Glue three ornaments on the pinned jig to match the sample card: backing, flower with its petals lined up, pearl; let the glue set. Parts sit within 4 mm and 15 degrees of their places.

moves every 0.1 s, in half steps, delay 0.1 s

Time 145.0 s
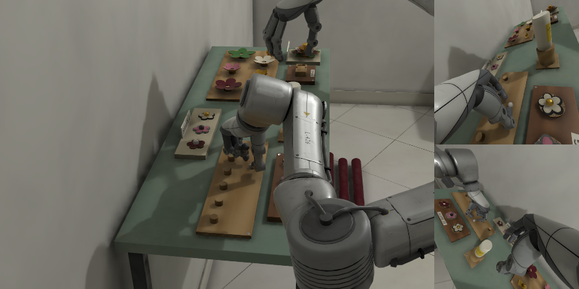C530 R537613540500600500404500473053t513516634i525586635m506585636r489586631e604591616 L511657495509599506551501414010t517468622i518430623m507454580r489456571e533620383

L502506499
hold
hold
hold
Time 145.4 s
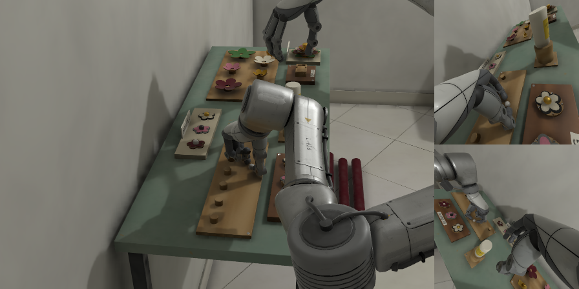C530 R537613540500600500404500473053t513516634i525586635m506585636r489586631e604591616 L511659496509599506550501414010t517468622i518431623m507454580r489456571e533620383

Lt500499500
Lt501495500i500504500
hold
Lt501495500i500504500
Lt501495500i501504500
Li501504500
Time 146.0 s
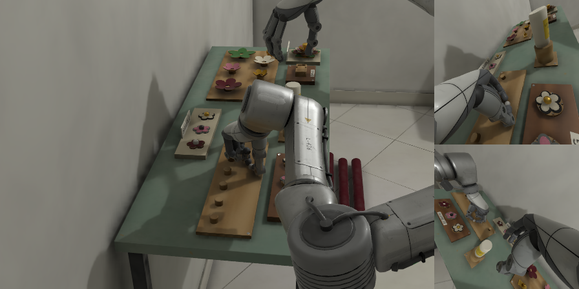C530 R537613540500600500404500473053t513516634i525586635m506585636r489586631e604591616 L511659496509599506550501414000t518461622i519436623m507454580r489456571e533620383

Lt501495500i501504500
Lt500499500i500501500
Lt500499499m500499498r500500498
L502492499m500500497
